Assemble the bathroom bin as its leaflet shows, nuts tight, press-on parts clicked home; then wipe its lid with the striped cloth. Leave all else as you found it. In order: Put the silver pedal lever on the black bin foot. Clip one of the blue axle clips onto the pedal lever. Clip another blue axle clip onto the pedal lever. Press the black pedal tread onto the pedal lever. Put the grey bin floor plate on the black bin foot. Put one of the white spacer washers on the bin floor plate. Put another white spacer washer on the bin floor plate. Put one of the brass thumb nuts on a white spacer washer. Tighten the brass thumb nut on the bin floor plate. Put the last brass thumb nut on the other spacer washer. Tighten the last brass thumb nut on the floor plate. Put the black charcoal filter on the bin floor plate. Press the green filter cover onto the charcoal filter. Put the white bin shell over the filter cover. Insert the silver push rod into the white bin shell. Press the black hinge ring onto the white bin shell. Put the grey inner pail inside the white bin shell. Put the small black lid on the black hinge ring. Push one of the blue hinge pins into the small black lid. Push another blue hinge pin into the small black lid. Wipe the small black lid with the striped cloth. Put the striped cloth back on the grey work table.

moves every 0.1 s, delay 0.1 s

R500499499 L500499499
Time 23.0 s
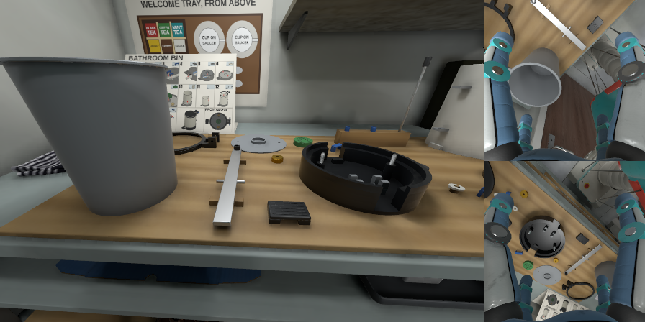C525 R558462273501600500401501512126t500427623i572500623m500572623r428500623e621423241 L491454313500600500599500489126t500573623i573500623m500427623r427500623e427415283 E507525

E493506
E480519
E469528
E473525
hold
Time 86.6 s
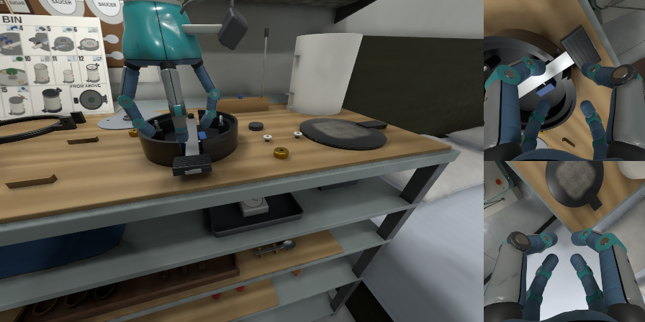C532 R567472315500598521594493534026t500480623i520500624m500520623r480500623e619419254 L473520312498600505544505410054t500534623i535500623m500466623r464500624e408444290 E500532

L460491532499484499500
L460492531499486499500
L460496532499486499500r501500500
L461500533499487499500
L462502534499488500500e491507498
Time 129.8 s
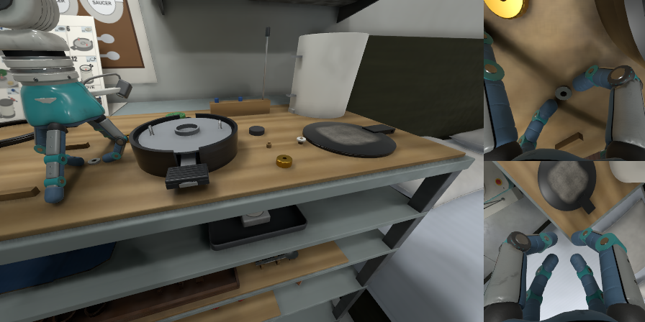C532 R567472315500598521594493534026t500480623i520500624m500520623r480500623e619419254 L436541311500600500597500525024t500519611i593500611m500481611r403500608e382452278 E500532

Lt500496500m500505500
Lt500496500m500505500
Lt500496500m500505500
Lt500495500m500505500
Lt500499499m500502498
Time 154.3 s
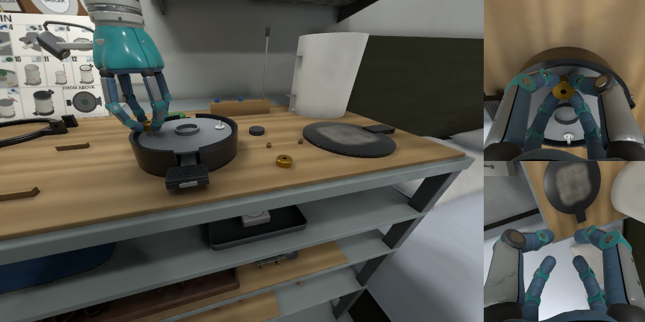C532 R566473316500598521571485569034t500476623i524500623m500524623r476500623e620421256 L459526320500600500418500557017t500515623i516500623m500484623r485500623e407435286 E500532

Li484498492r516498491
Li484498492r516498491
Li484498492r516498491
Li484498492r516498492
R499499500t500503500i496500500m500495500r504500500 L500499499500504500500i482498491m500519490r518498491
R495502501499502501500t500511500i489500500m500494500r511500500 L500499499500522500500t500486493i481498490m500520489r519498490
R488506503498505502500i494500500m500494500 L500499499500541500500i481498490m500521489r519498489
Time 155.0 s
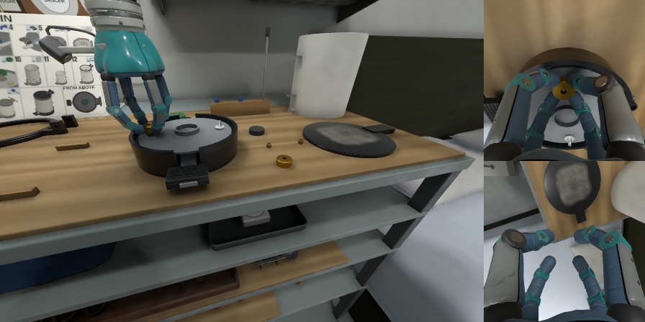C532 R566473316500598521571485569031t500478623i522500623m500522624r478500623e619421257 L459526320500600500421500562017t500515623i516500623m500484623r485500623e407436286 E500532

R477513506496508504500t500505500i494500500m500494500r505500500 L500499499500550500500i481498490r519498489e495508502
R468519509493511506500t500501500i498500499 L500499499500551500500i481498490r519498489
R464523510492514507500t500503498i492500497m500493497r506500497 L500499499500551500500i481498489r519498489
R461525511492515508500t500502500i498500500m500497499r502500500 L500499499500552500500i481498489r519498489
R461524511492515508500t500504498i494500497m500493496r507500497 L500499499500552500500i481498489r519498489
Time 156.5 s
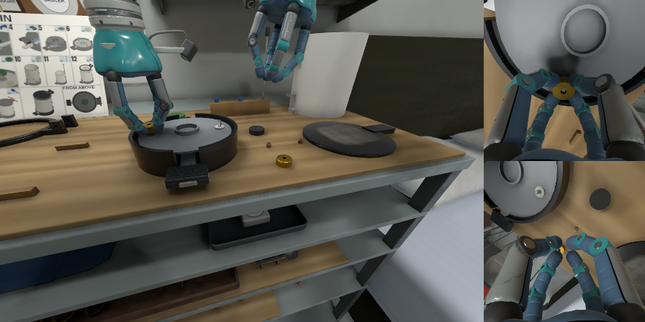C532 R507511332473595483596527496012t500487623i512500623m500512623r487500623e571444294 L459526319500600500592500461017t500515623i516500623m500484623r485500623e399449288 E500532

R466521509491513504500e470535510 L499499499500552500500i481498490r519498489
R475515507493509503500e478530506 L499499500500552500500i481498490r519498489
R485510504496506501500 L499498500500552500500i481498489r519498489
R493503501 L499498500501552500500i481498489r519498489
R498500500500501501500 L499499500501552500500i481498489r519498489
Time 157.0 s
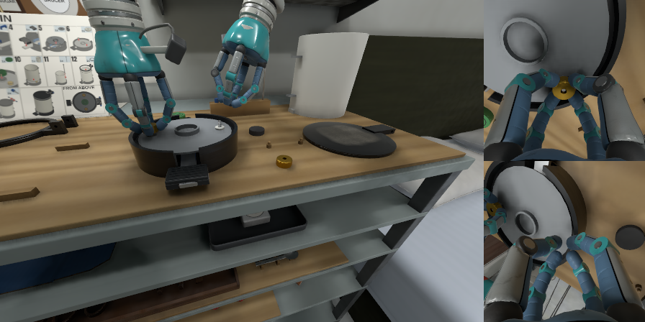C532 R493521336465591477593529476012t500487623i513500623m500512623r487500623e560456297 L459527319500600499519499402017t500515623i516500623m500484623r485500623e397452288 E500532

L499498500500551501500i481498489r519498489
R500498499500500500500 L499498500500551501500i481498489r519498489e501503501
L499498500500552500500i481498489r519498489
L499498500500548500500i481498489r519498489
L500498500500530500500i481498489m500521488r519498489
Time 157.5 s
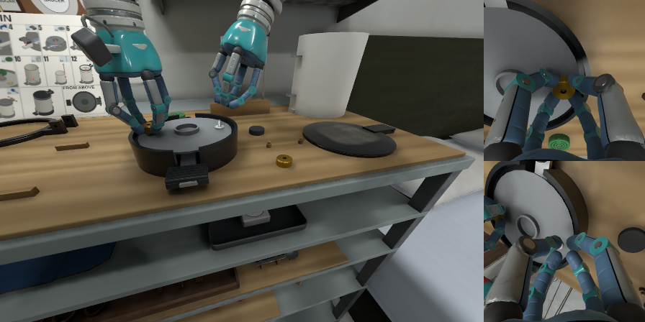C532 R493520336465591477592529475012t500487623i513500623m500512623r487500623e560456297 L459527320500600499430499429017t500515623i516500623m500484623r485500623e396454288 E500532

Li481498489r519498489
L500498499i481498489r519498489
Li481498489r519498489
R500499499 Lt500489495i485498493m500516492r514498493
R501502499 Lt500496499i495499498m500506498r505499498
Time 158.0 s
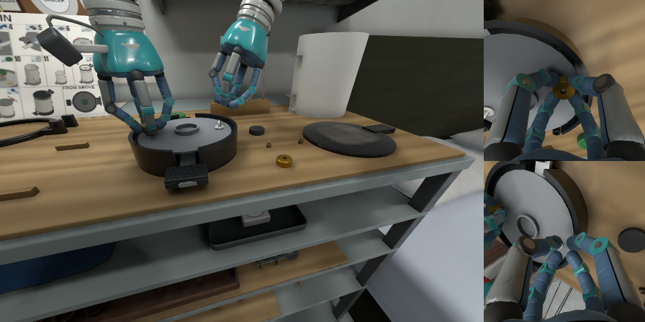C532 R493520336465591477592529475012t500487623i513500623m500512623r487500623e560456297 L459527320500600499419500442017t500515624i516500623m500484623r485500623e396454288 E500532

R501505498 Lt500501500i501500500m500499500r499500500
R501509497 Lt500502500i502500500m500498500r498500500
R500512497 L501499499500497500500t500503499i503500499m500497499r497500499
R499511497 L501499499500478500500t500504499i504500499m500496499r496500499
R498508497 L501499499500457500500t500505500i505500500m500496500r495500500e503494500
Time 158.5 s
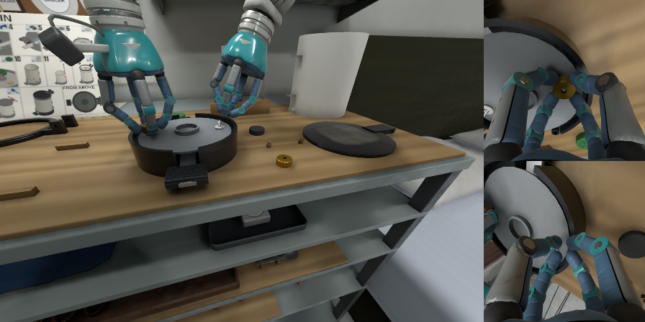C532 R493526335465591477592529475012t500487623i512500623m500512623r487500623e561459298 L459526320500600499428499431025t500519623i520500622m500481623r482500623e397454288 E500532

R498505498 L501498499500447500500t500503500i502500501
R499506498i502500501m500502501 L501498500501446500500
R499505498 L500499500500445500500
Ri504500503m500504503 L500499499500445500500e501494499
Ri505500503m500505503 L500499499500445500500
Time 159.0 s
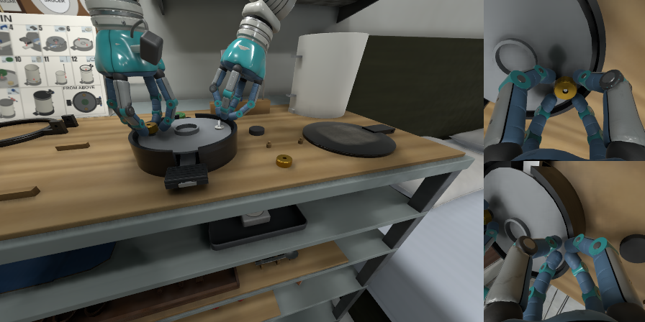C532 R493527335465591477592530475009t500487623i509500621m500509621r487500623e561460298 L459526320500600499520500402030t500522623i522500623m500478623r478500623e398451288 E500532

Ri506500503m500506503 L500499499500445500500
Ri507500503m500507503 L499499500500445500500e502493499
Ri508500504m500508504 L500499500500445500500
Rm500509504 L500498499500445499500
Ri509500504 L500499499500446500500e502494499
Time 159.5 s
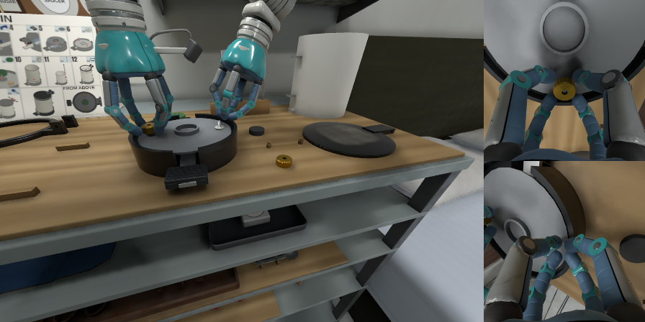C532 R493527335465591477592530475009t500487623i509500621m500509621r487500623e560460298 L459527320500600499594499467030t500522623i522500623m500478623r478500623e399448288 E500532

Ri510500505m500510505 L500498500500446500500
Ri511500505m500511505 L500498500500445500500e504492499
L499499499500445500500
Ri512500505m500512505 L500499499500446500500
Ri513500505m500513505 L500499499500445500500e505491499
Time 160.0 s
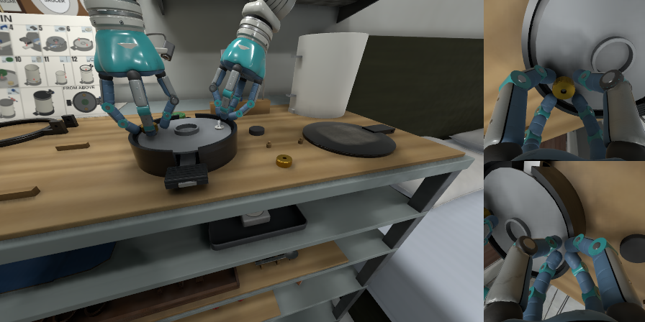C532 R493526335465591477592530475009t500487623i510500622m500510622r487500623e561459298 L459526320500600499577500563030t500522623i522500623m500478623r478500623e401444288 E500532

L500499500500445500500
Ri514500506m500514506 L500499500500445500500
L500499500500445500500
Ri514500506m500514506 L500499500500446500500e507489498
Ri515500505m500515505 L500499500500445500500
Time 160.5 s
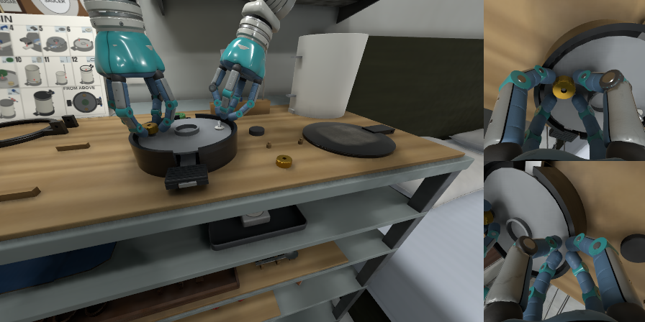C532 R493526335464591477592530475011t500487623i511500623m500511623r487500623e561459298 L459527320501600500485500599030t500522623i522500623m500478623r478500623e404439287 E500532

Ri515500505m500515505 L501498499500445500500
L500499499500445500500
Ri515500505m500515505 L500499500500445500500
L500499500499446500500e512488498
Ri516500505m500516505 L500499500499446500500
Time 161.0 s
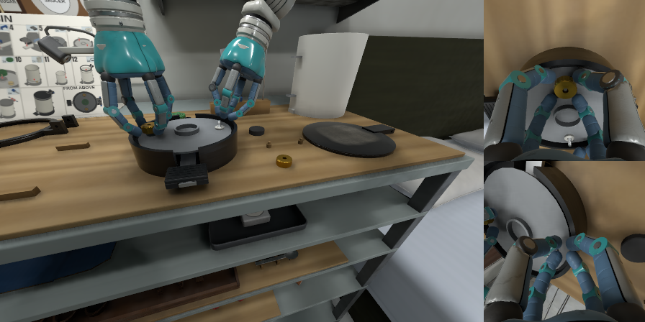C532 R492526335464591477592530475011t500487623i512500623m500512623r487500623e561459298 L459526320500600500408500539030t500522623i522500623m500478623r478500623e409433286 E500532

L500499500500449500500
L500499500500468500500
Rm500516506 L500499500500489500500
hold
Ri516500505 Lt500495500i495500500m500505500r504500500
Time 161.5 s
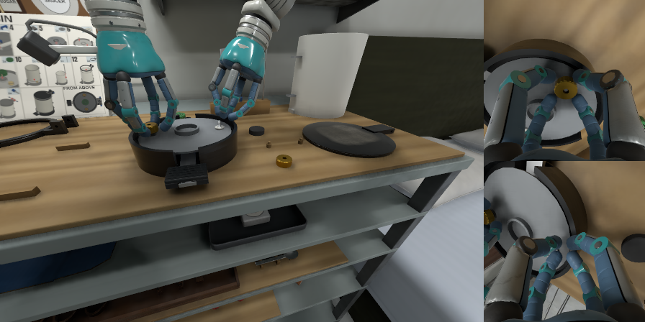C532 R492526335464591477592530475012t500487623i513500623m500513623r487500623e560459298 L459526320500600500400500490030t500522623i522500623m500478623r478500623e412430285 E500532

Lt500494500r505500500
Ri515500505 Lt500494500i494500500m500506500r505500500
Lt500500499i494500500m500506500r505500500
Li496500500m500506500r500500499
Lt500493497i494500497m500505497r506500497
Lt500487495i487500493m500511493r513500494
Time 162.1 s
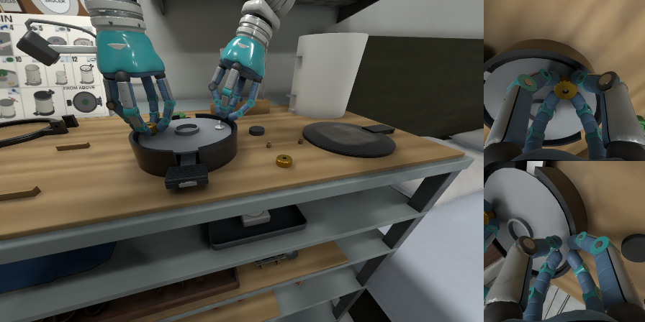C532 R492526335464591477592530475012t500487623i513500623m500513623r487500623e560459298 L459526320500600500400500491021t500519623i516500624m500484624r481500623e412430285 E500532

Rm500516505 Lt500487495i486500492m500513492r515500493
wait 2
Ri514500505
Li487501493r514501493
L501499500
L501500500
L500501500500504500500
L500501500500523500500t500487494i485501492m499514493r516501493
